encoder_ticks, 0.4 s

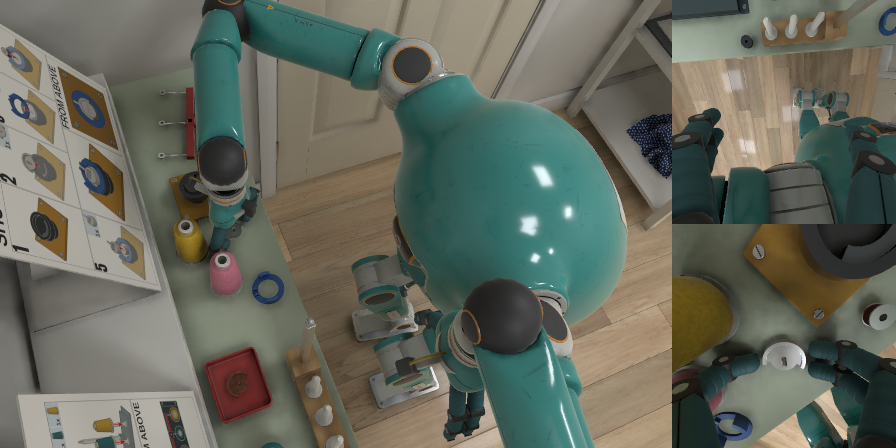R joints 109 64 -67 122 93 -91 -150, 431 -122 0, -1 0 -100, -60 -80 0, 45, tips 0 -32 129, 12 31 130, -12 31 130. L joints 151 102 -56 141 -29 108 -5, 220 247 233, 0 0 -100, 0 -100 0, 126, tips 0 75 145, 12 -74 147, -12 -74 147. Torso joints 321. Base. Camera 462 362 989, -20 -41 -89, -96 26 9
3284,2773,1280,3437,3105,1011,344,45,0,-32,129,12,31,130,-12,31,130,3766,3210,1416,3647,1722,3276,1994,126,0,75,145,12,-74,147,-12,-74,147,321,0,0,2048

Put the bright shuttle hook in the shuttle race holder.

3288,2774,1284,3437,3110,1007,344,36,0,-25,129,12,26,130,-12,26,130,3766,3210,1416,3647,1722,3276,1994,126,0,75,145,12,-74,147,-12,-74,147,321,0,0,2048
